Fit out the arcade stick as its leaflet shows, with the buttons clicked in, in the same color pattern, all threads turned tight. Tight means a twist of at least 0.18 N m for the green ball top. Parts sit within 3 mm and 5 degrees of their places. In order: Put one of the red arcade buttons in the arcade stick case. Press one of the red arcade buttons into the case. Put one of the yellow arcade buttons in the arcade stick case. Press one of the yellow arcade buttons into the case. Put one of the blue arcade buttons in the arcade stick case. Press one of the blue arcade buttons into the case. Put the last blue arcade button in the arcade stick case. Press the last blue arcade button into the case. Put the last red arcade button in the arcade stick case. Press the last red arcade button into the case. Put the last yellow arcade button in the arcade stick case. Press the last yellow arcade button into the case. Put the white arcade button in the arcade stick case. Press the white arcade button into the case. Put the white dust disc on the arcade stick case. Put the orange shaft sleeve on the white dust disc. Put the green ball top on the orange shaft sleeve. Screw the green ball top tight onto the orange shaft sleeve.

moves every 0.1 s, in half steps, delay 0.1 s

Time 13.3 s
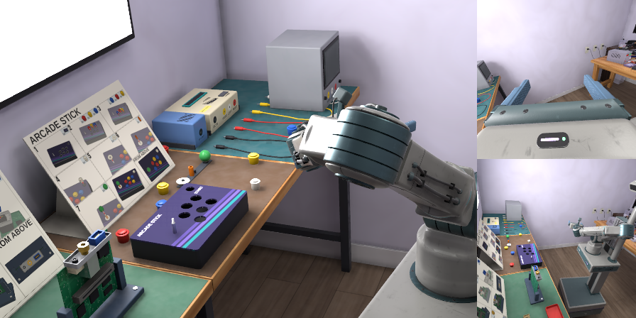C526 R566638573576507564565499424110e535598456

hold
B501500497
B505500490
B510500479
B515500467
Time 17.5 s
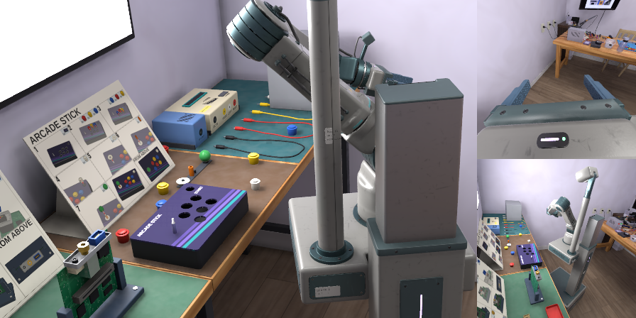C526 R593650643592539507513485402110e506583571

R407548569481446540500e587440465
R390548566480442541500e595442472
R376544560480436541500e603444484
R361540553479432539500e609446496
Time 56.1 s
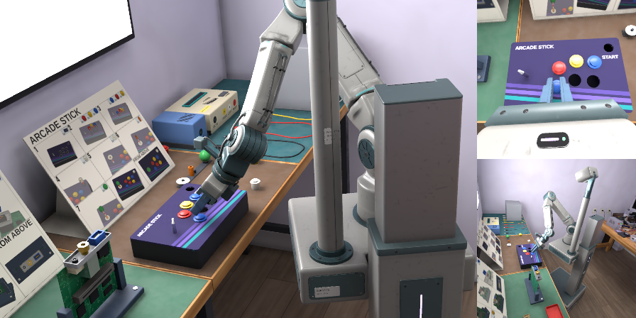C526 R457692598441578522535500594013e535588635

R492414566501502502500e599436466
R486442600501504502500e584466491
R484478625501506502500e560500520
R483502632501506502500e539520539
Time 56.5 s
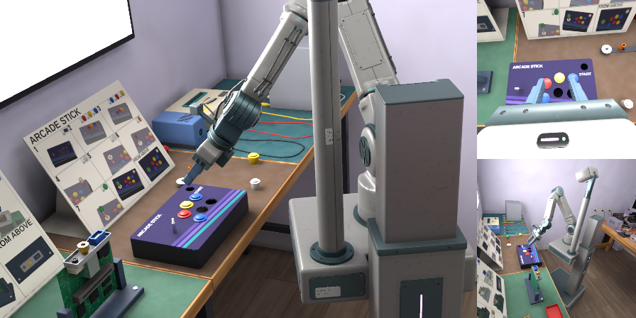C526 R455680616441577524538500593048e552580632

R483516632502504504500
R483518632502504504500
R483518632502506504500
R483518632502506504500e510536540
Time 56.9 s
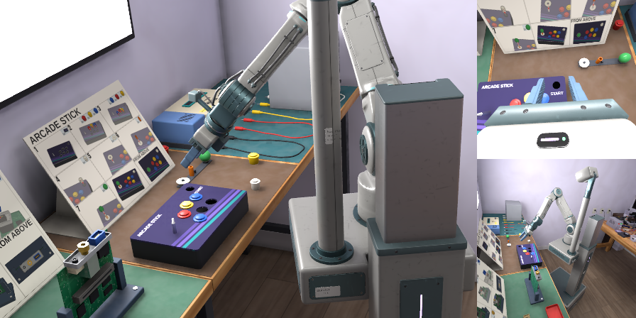C526 R451683642440576527541500591048e556586641

R483518632502506504500e506538539
R484518634e501538535
R483516632502504504500e492536530
R483516632502506504500e487538528
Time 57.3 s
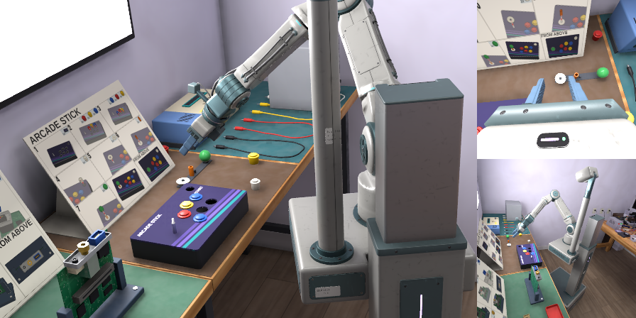C526 R448686666440575529543500590048e556592646

R483516630504506503500e483540530
R483516630504506503500e484552536
R475516629502506504500e486568544
R467518626e484588550
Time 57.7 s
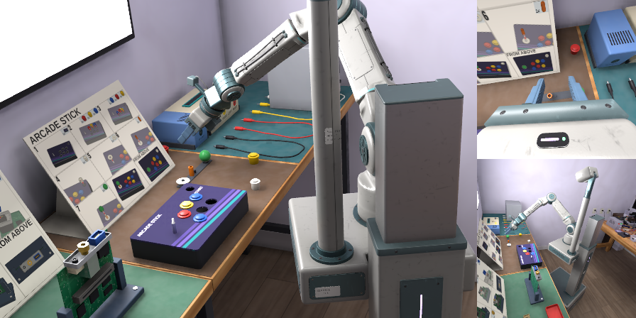C526 R444690693439573532547500588048e553601652

R444518614501504502500e465604548
R421518598
R405518574
R410524557
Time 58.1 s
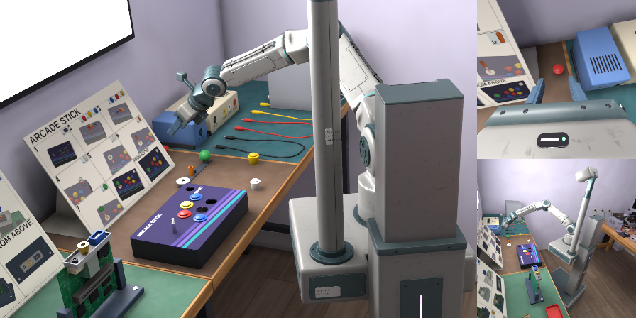C526 R430694717440572533549500587048e542627663

R435532531
R463538515
R485530505
R494518501
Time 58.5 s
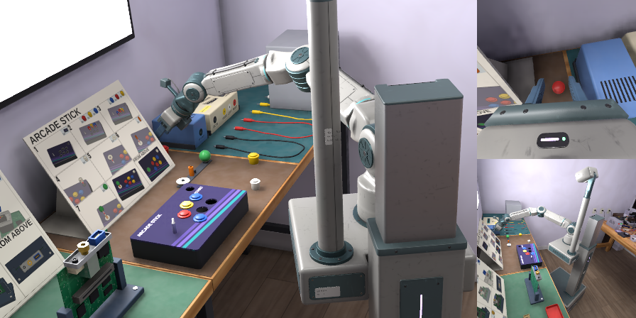C526 R420701722439572534549500587048e532638663

hold
R499502498
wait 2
R501520502
R502538504
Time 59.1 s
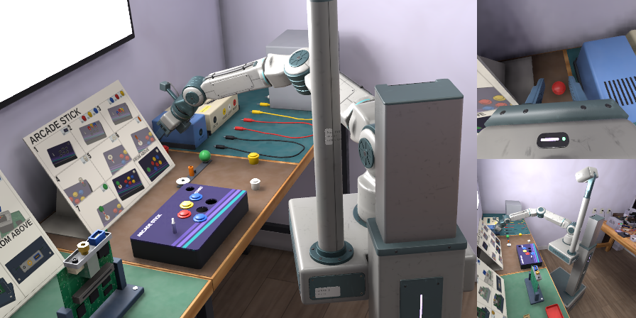C526 R420702722439572534549500587048e532639663

R501546502
R501534502
R502518499
R501506502502500499479
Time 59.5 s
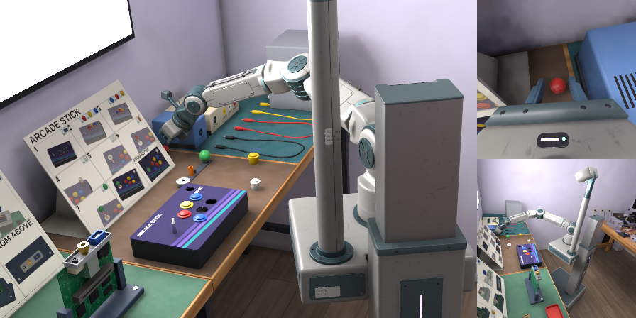C526 R420710722439572534549500587048e531643663

R500500500
R500502500
hold
hold
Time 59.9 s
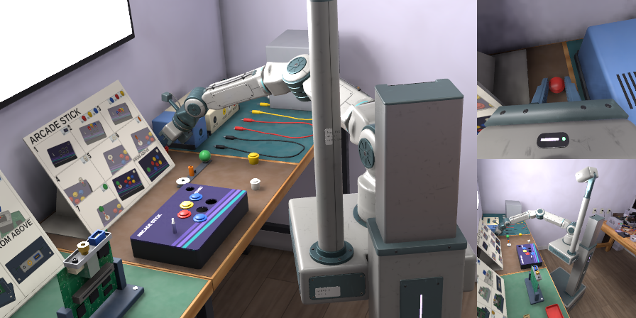C526 R420711722440572534549499587032e530643663

R500502500498500501494
hold
hold
R502478499
R505454496
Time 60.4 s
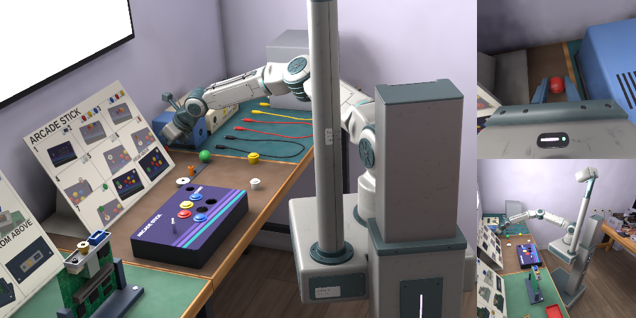C526 R420710722439572534549500587032e531643663

R524428486e537442504
R549424472e562418504
R579436456e583394498
R595460435500500500500e586384485
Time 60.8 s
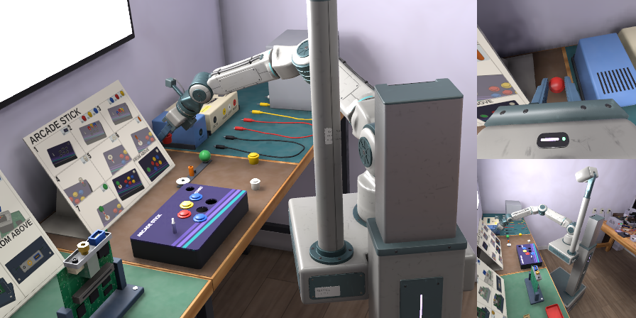C526 R427697719439572534549500587032e537633663

R590478410e568378465
R572484392e539380448
R548490377e521402448
R533494371499502498500e524440466
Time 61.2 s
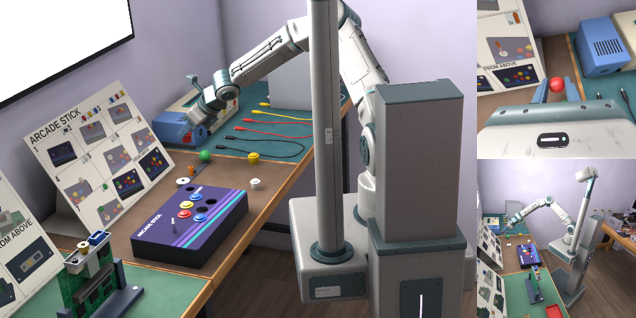C526 R444692697439571535549500587032e551604654

R525496366e530470484
R520494366e526480490
R517492365498500501500e517482490
R518492367498502501500e507482488
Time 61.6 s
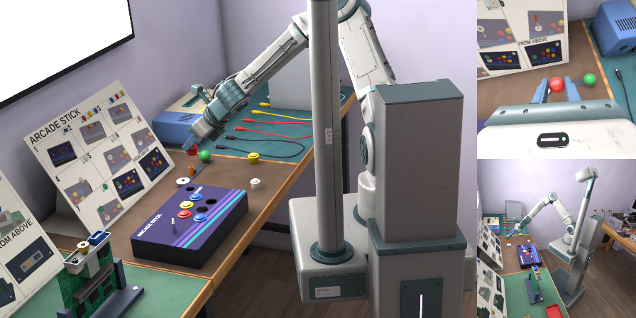C526 R449690671440572535550500587032e557598651

R518492367e498482486
R519492369e485482483
R519492369e477480480
R518492367e466480476
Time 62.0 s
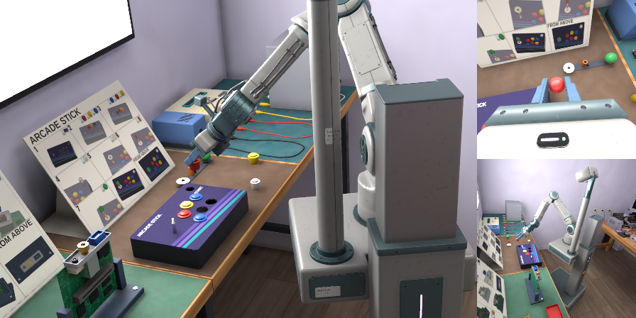C526 R453689644440572535551500586032e555595648

R518492367500502500500e456480472
R519494369e445482469
R518500380e437490470
R517510397e433500477
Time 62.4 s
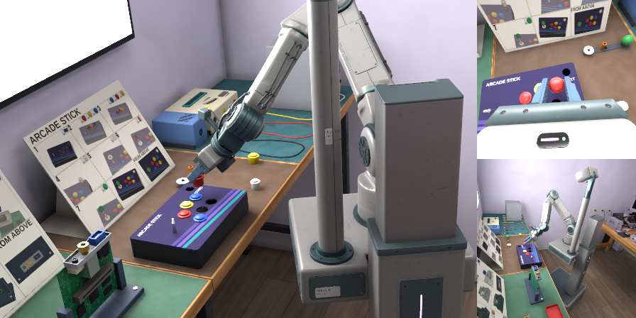C526 R456687621440571536551500586032e547592644

R511526430
R505538464
R501534488
R500522496
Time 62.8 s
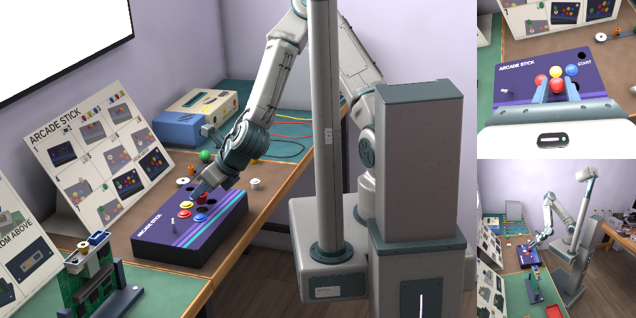C526 R458694608440572536551500586032e534595642

hold
R500504500
hold
hold
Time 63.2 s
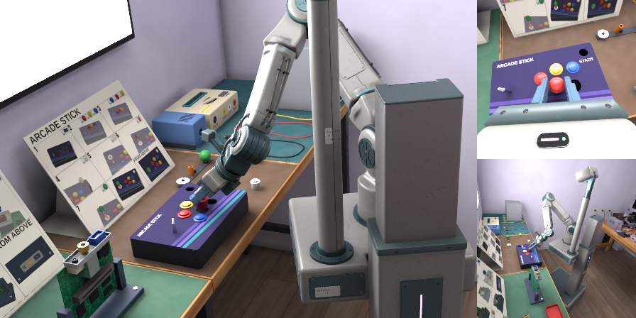C526 R458695608440572536551500586032e533597642

hold
R500500500
R500504500
R500508500
R500510500
R501510502
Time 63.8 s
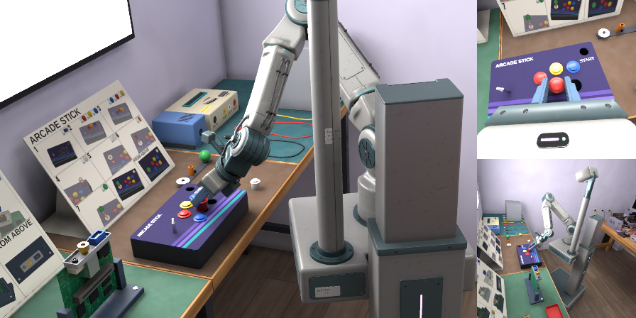C526 R458696608440572536551500586032e532598643

R501510502
R500510500
R500510500
R500510500
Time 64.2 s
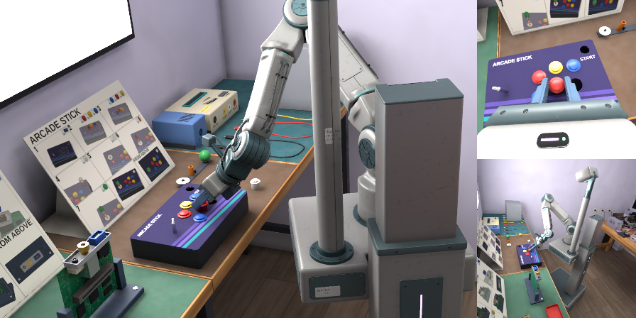C526 R458698608440572536551500586032e531599643

R500510500
R500508500500502500510
R500506500500502500507
hold
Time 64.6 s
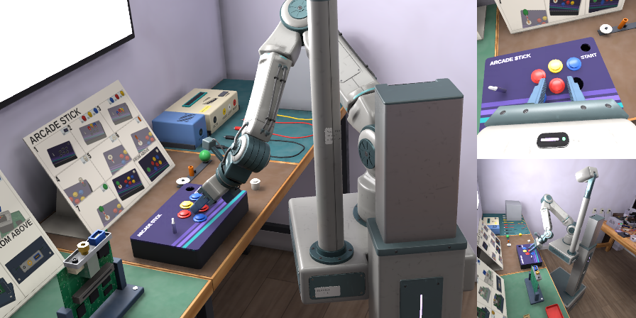C526 R458700608440572536552500585042e529601644

hold
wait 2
R500484500
R500470500
R500476500
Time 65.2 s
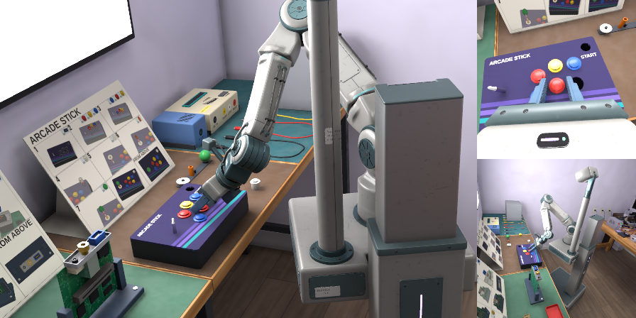C526 R458699608441572536552500585039e529600644

hold
hold
R500500500500500500474
hold
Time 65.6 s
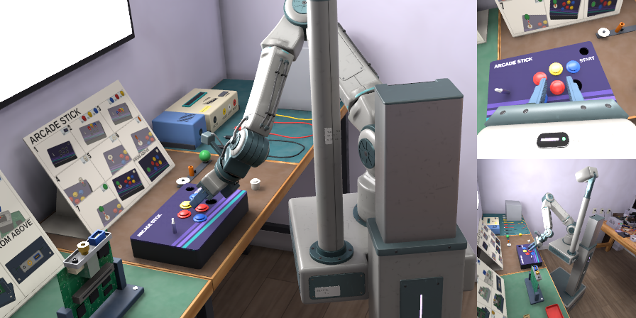C526 R458696608441572536552500585039e531597642

hold
hold
R502502499
R502510499e495514509
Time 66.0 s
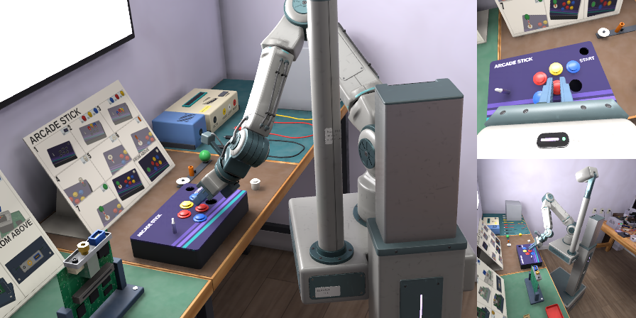C526 R458697608440572536552500585013e531598642

R500518500
R500520500
R500518500
R500518500
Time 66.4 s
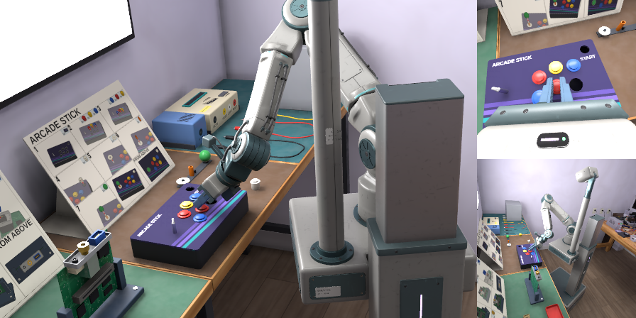C526 R458698608440571537552500585013e529600644

hold
hold
R501494502
R503470507497500495538
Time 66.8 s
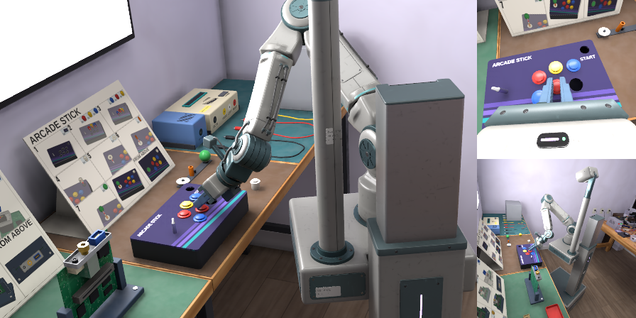C526 R458698608439570537552500585013e529601644

R513444536498504496500e573444490
R526438568496508497500e603442493
R536464603496512497500e611462505
R543492621498514496500e602484513
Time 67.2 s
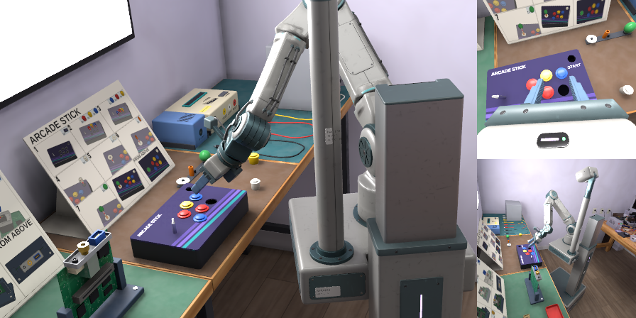C526 R461689617443573538555500583051e542591642

R549510630498516496500e592500520
R550512631496516497500e584502518
R550512631496516497500e575504513
R548512632497516495500e566506508
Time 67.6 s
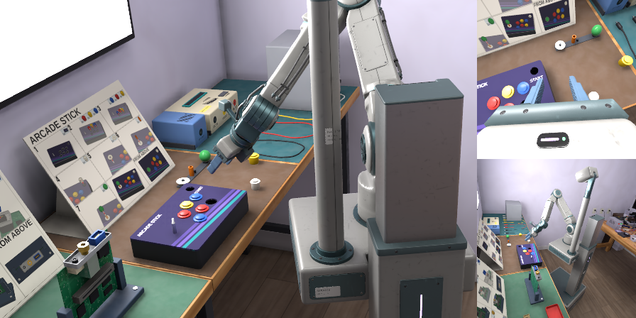C526 R472690647449575543565501576051e565590645

R549514630497516495500e555508505
R549512630496516497500e546506504
R549512630496516497500e537506504
R549512630498516496500e528510507
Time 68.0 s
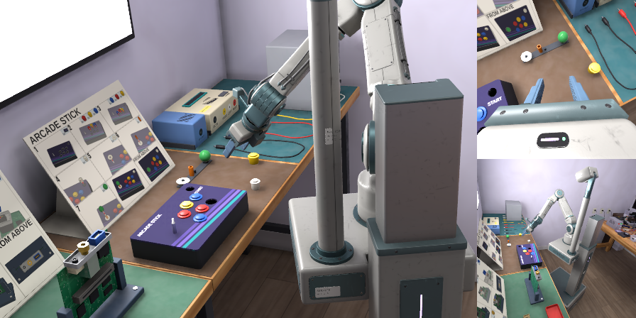C526 R480693670456577546572500569051e573591646

R544514621498514496500e518514509
R540518607496512497500e511518515
R529530575497510499500
R515538541
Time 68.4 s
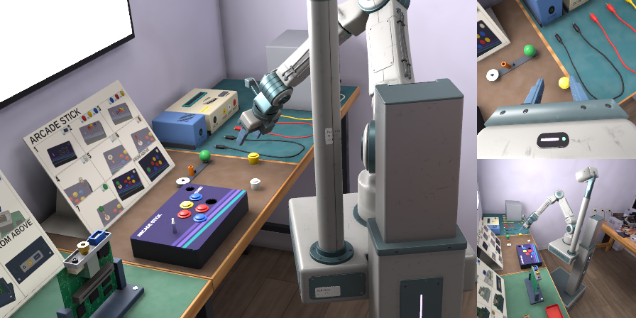C526 R489696694462579547578500562051e577594648

R505532515
R502520504
R500510500
R499504498
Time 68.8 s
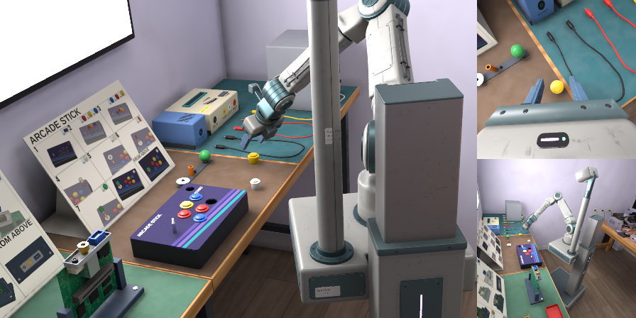C526 R490702697462579548579500561051e578600652

hold
hold
hold
R499518498
R498536496
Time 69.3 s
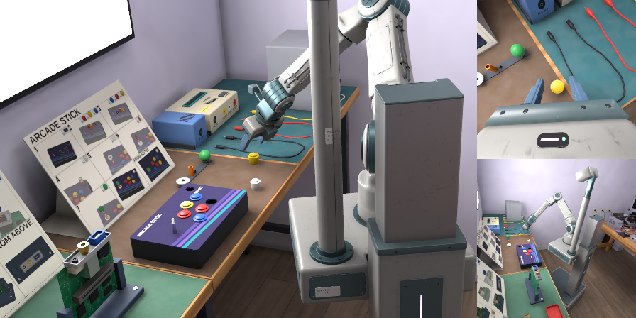C526 R490702697462579548579500561051e578600652

R501544497
R500534500
R502518499
R500506500500500500476
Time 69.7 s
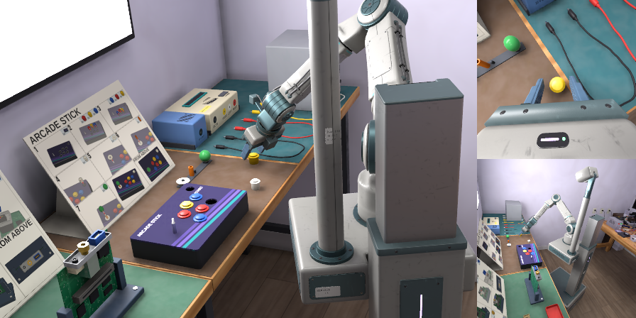C526 R490710697462579548579500561051e578606657

R500502500
R500502500
hold
hold
R501478497500500500494
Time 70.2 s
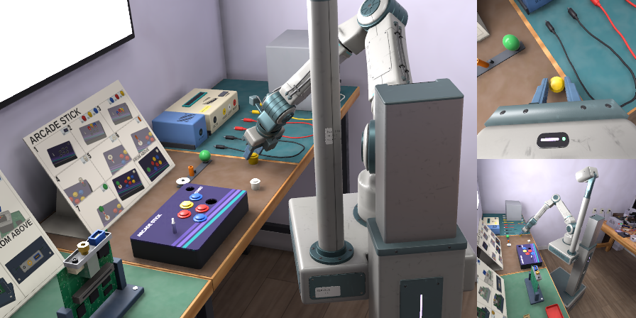C526 R490710697462579548579500561032e578607657

R498452492500498500500
R487430464500488500500e497436457
R473430431500478500500e496432451
R461448396499468498500e494444456
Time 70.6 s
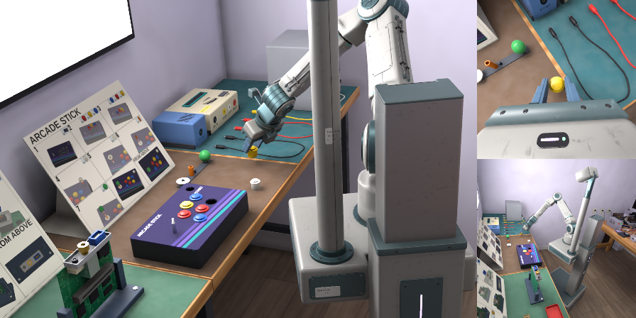C526 R489702694461579547577500564032e578599652

R456468375499460498500
R453480365500456500500
R452482363498456501500
R451482361498456501500
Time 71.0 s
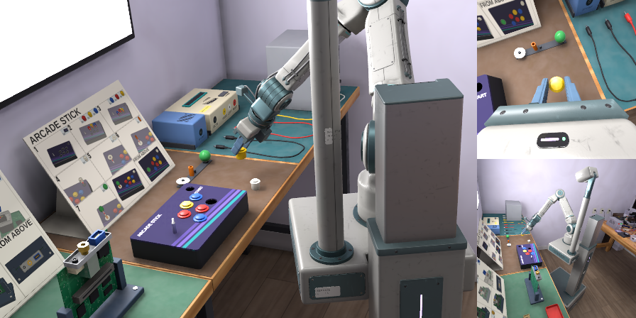C526 R480694667449579534555499583032e575589643

R451482361498456501500
R454482362500456500500e467480482
R454482362500456500500e462482481
R457486370500458500500e456486483
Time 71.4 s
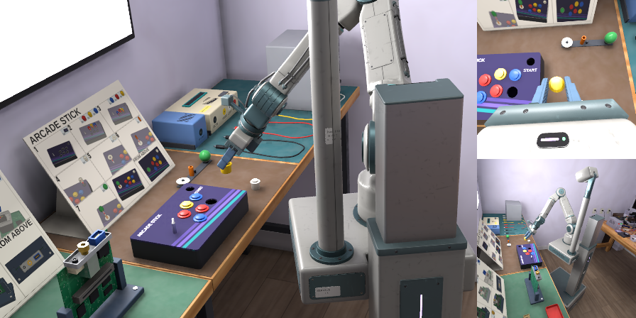C526 R471690642442579519531500595032e570585640

R462494383498462501500
R474514417498472501500
R484532452498484501500
R493534481
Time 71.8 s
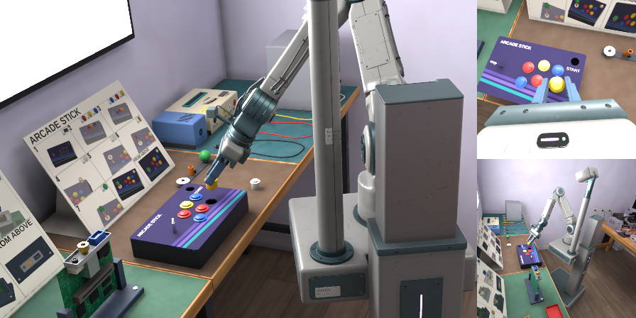C526 R464690619439579504506500600032e561584639

R499522494500498500500
R502510499
hold
hold
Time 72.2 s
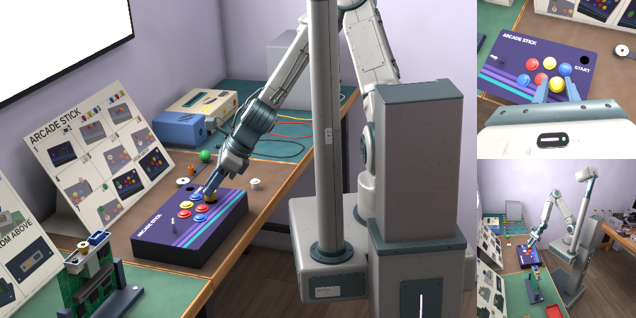C526 R463695617439579502503500600032e559591645

hold
R500502500
R500506500
R502510499
R502510499
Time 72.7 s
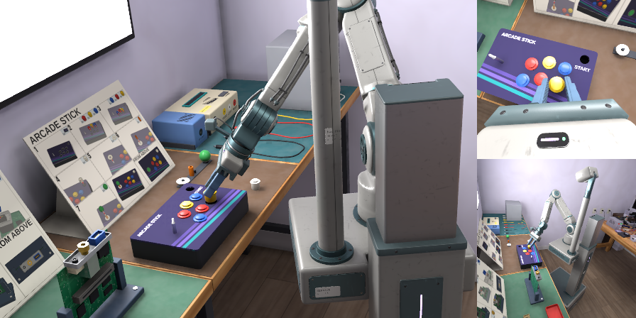C526 R463696617439579502503500600032e559592646

R500510500
R500512500
R500512500
R502512499
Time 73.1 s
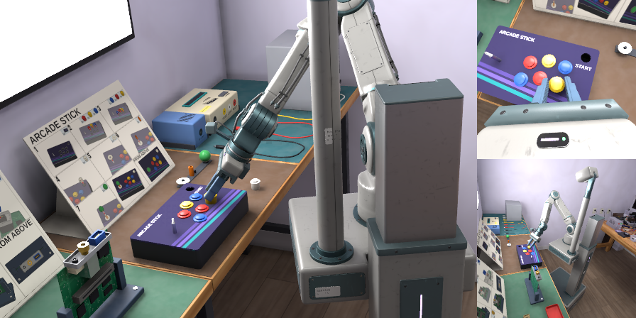C526 R463698617439579502503500600032e558595649

R500512500
R500512500
R500508500499500498510
R502504499500500500507
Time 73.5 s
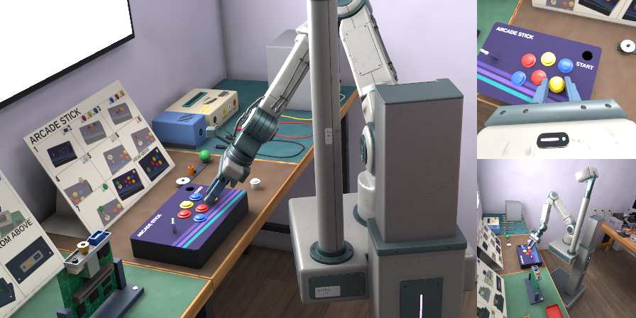C526 R463700617439579502503500600040e557598651

hold
hold
hold
hold
R498484501
